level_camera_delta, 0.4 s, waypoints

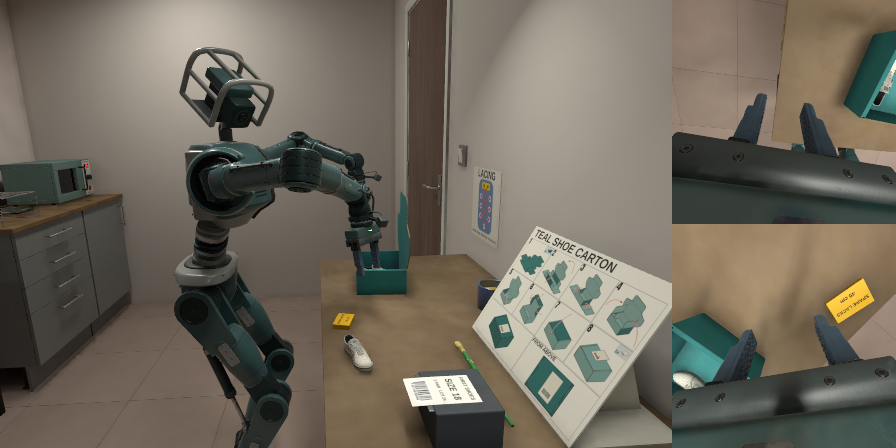R 81 379 1119, 13 99 -10, -62 0 -78, 68. L 94 324 1613, 13 99 -1, -5 -1 -100, 40. Base. Camera 507, -1 22 98, 100 3 0

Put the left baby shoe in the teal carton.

R471508335499539501500 L500500500500500500500 B500500500
